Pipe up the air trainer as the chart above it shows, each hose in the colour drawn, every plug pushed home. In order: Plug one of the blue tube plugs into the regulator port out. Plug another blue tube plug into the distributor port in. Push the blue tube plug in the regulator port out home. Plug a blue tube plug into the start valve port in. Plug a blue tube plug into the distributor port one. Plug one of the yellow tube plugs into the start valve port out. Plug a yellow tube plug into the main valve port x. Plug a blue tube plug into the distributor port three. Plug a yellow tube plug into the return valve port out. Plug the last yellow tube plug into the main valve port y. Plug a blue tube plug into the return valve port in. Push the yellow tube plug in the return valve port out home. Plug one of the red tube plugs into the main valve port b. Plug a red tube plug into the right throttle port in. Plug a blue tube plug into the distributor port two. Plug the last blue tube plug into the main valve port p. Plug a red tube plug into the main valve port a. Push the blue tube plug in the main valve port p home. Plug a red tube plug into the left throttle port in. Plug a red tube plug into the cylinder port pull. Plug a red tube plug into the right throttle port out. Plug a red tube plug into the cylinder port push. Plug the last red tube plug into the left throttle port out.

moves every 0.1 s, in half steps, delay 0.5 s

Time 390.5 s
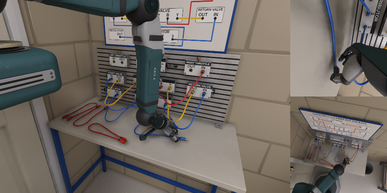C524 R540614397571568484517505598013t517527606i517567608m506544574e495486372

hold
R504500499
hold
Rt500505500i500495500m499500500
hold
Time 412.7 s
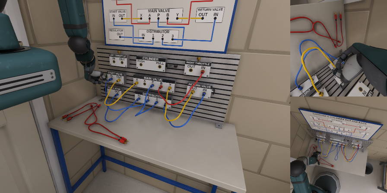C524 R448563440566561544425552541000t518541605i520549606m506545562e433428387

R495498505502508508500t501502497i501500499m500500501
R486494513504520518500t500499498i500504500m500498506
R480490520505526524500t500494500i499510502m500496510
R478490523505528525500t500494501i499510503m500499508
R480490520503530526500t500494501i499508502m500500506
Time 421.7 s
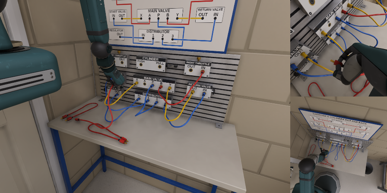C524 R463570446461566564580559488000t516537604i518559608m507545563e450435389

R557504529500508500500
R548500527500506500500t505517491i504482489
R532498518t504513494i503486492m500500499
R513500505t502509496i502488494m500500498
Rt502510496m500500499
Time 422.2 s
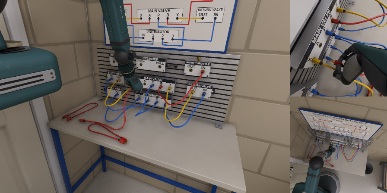C524 R485577454472564571571564470000t516537604i518559608m507545563e459445391

Rt502508497i502490494
Rm500500501
hold
hold
hold
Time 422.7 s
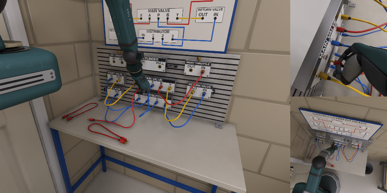C524 R493577458475564572570564468001t516537605i518559608m507545561e463449391

hold
hold
hold
hold
hold
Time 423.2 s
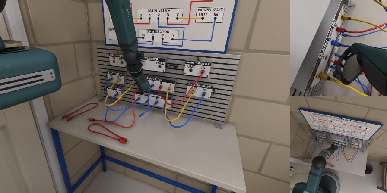C524 R493577458475564572570564468001t517536605i518559608m507545562e463449391

hold
hold
hold
hold
hold
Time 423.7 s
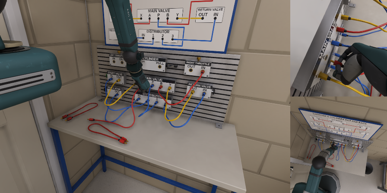C524 R493577458475564572570564468001t517536605i518559608m507545562e463449391

hold
hold
hold
hold
hold
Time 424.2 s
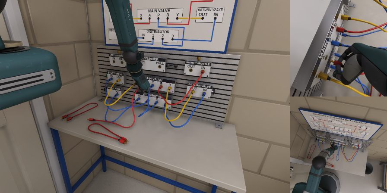C524 R493577458475564572570564468001t517536605i518559608m507545562e463449391

hold
hold
hold
hold
hold
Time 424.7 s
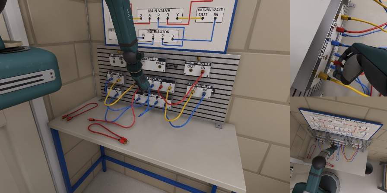C524 R493577458475564572570564468001t517536605i518559608m507545562e463449391

hold
hold
hold
hold
hold
hold
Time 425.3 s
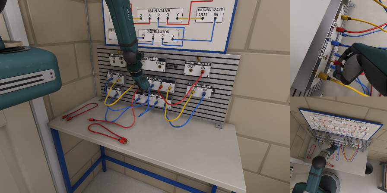C524 R493577458475564572570564468001t517536605i518559608m507545562e463449391

hold
hold
hold
hold
hold
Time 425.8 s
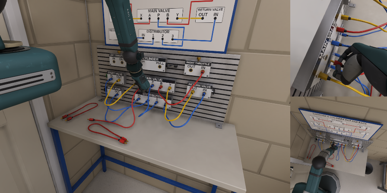C524 R493577458475564572570564468001t517536605i518559608m507545562e463449391

hold
hold
hold
hold
hold
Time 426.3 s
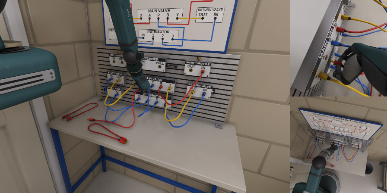C524 R493577458475564572570564468001t517536605i518559608m507545562e463449391

hold
hold
hold
hold
hold
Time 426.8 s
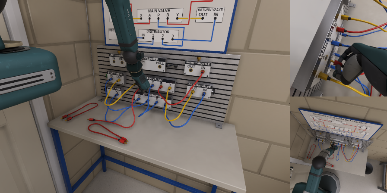C524 R493577458475564572570564468001t517536605i518559608m507545562e463449391

hold
hold
hold
R507494505502500500500
R512492510504500497500
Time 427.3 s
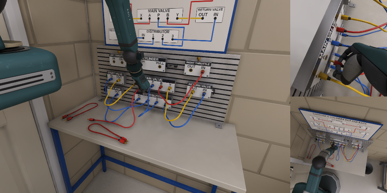C524 R493577458475564572570564468001t517536605i518559608m507545562e463449391

R511492512504498497500t502510496i502489494
R509496513504498497500t503512494i503487492
R507498513t503514493i503485491
R505498513t503516492i503483489
R504496518t503517490i501481487
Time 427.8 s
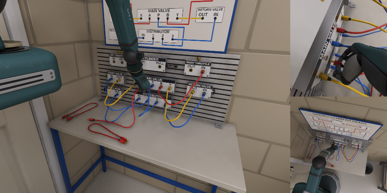C524 R494576459475564573571564469001t517536605i518559608m507545562e464449391

R504498518t504519489i503480486
hold
hold
hold
hold
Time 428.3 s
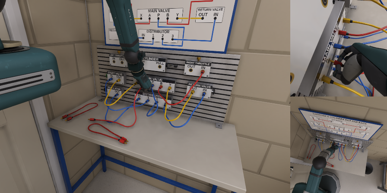C524 R496576460476563574571564469000t516537605i519559608m507545562e464449391

R494498509
R493498504
R490498500498494498500
R489498496
hold
hold
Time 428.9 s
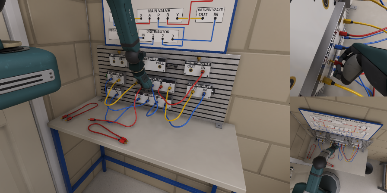C524 R497576461477563574571564469000t516537605i518559608m507545562e464449391

hold
hold
hold
R496500503497506507500
R495500505494512511500
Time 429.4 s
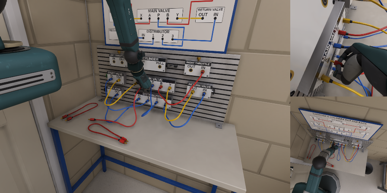C524 R495575460476563574572563470000t516537605i518559608m507545562e464448391

R497500507494510509500
R501500506t504515492i504483489
R504500507t503511494i503487492m500500499
R502500508t503508497i502490495
R502498510t503510495i503488493
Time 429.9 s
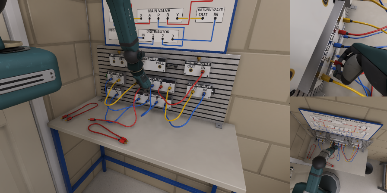C524 R495575460476563574570564468000t516537605i518559608m507545562e463448391

R502498510t503513494i503486491m500500501
Rt503515493i502484490
R502498508t503516491i502482488
Rt504518490i504481487
Rt504519489i504480486
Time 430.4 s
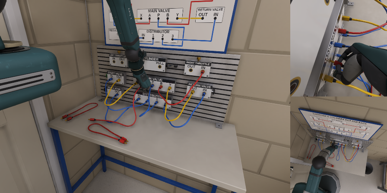C524 R495576461476564573566566463001t516537605i518559609m507545561e463449391

hold
R501498504
R505494503502498498500
R507492503
R509488504502498498500
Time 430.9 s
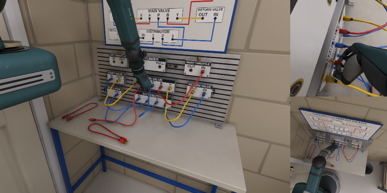C524 R495576462476564573566566463000t516537605i518559608m507545562e463450391

R509486506
R510486508
R511488512
R511488516
R512488520
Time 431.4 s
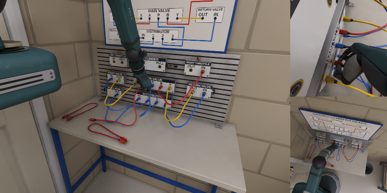C524 R496575462476564573566566464000t515537605i518559608m507545562e464449391

R513490522
R513490526
R514490528
R514490530
hold
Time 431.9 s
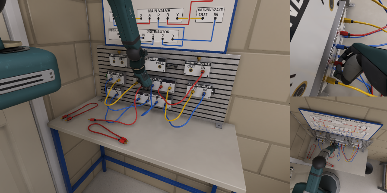C524 R497575462476564573566566463000t515538605i518559609m507545562e464449391

hold
hold
hold
hold
R510490529
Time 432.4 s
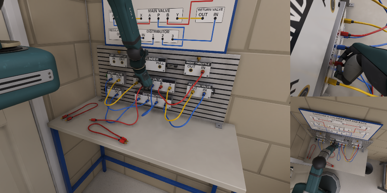C524 R498574463477564573565566462000t513538605i518559609m507545562e464450391

hold
R508490529
R508488529
R505488527
R505486525
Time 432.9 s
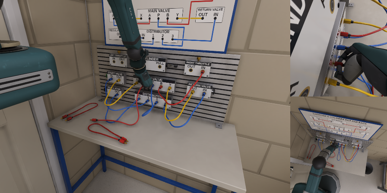C524 R498574463478564574565566462000t513537605i518559609m507545562e464450391

hold
hold
R505486524501490496500
R503486524
R500486522
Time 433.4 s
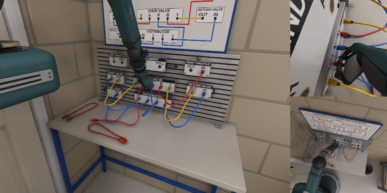C524 R498574463478564574565566462000t513537605i518559609m507545562e464450391

R500486522
R500486522
hold
hold
R500488522
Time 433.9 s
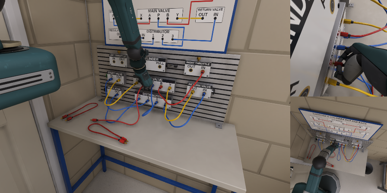C524 R498574463477564574565566462000t513538605i518559609m507545562e464449391

hold
R503488524501490496500
R503488526
R505488527
R506488529
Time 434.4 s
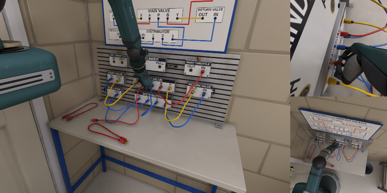C524 R497574463477564573565566463000t514538605i518560610m507545562e464449391

R504488532
hold
R504488532
hold
hold
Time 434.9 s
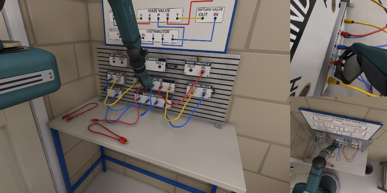C524 R497574463477564573565566463000t515538605i518560610m507545562e464450391

R505486534
R503486534
R503486534501488496500
hold
hold
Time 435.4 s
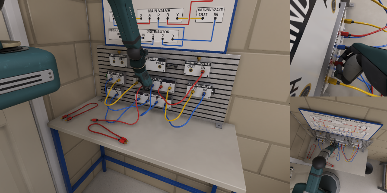C524 R497574463477564573565566463000t514538605i518560610m507545562e464450391

R501494514
R497498496503490493500
R495500495
R495498497
Rt504512493i504484489m500499503
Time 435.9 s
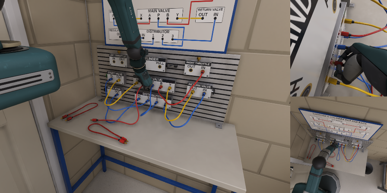C524 R497574463477564573565566463000t514538605i518560610m507545562e464450391

Rt502501498i501496495m500499506
Rt502492502i500504498m500498508
R500496500500498500500t501491501i500506498m500501507
Rt500491501i499507499m500500503
Rt500496500i499506500m500500502
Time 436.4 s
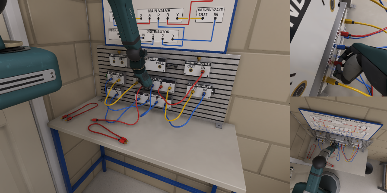C524 R497574462476564573568565465000t516538605i518560610m507545563e464449391

Ri499505500m500500502
Rt500501500
Rm500500502
Ri500503501m499500502
Rm499499502
